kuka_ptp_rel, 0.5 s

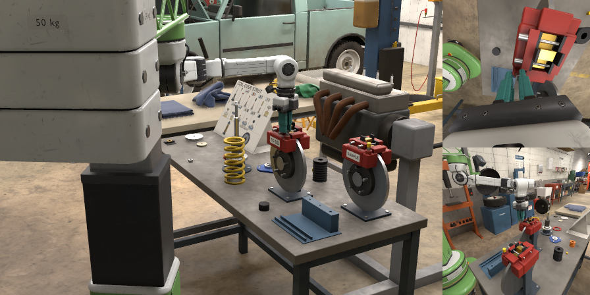R joints -1 80 87 79 -80 -91 50, 744 -357 1051, 0 0 -100, 80 -59 0, 16. Torso joints 535. Base. Camera -1291 -351 1665, 94 11 -32, 11 -99 -2

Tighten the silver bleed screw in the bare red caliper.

PTP_REL {A1 0.01, A2 -2.22, A3 -2.72, A4 1.22, A5 2.85, A6 -2.26, A7 -60.76}
